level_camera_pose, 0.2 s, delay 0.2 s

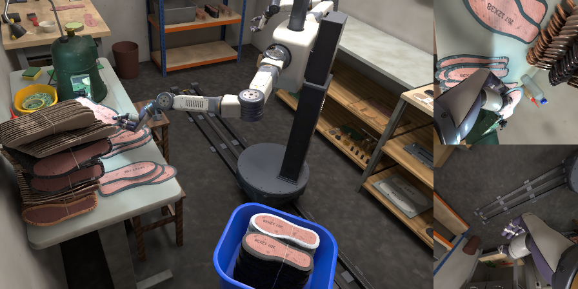R 292 821 2208, -72 31 62, 24 95 -20, 21, tips 15 28 124, 21 65 126, 4 65 126, -13 65 122, -27 67 109. L -348 800 1047, -100 -9 0, 9 -99 11, 0, tips 15 -36 124, 21 -51 126, 4 -50 125, -13 -47 122, -28 -49 109. Base. Camera 1706, 4 65 76, 100 -6 0
R573705802428531562524595480021t500500500i500500500m500500500r500500500l500500500 L413700512400491500509401511000t500500500i500500500m500500500r500500500l500500500 B500500500

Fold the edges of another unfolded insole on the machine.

R573705802428531562524595480022i500501500 L411700509401492508509401510000t502486495i499507497m500503499r501501499
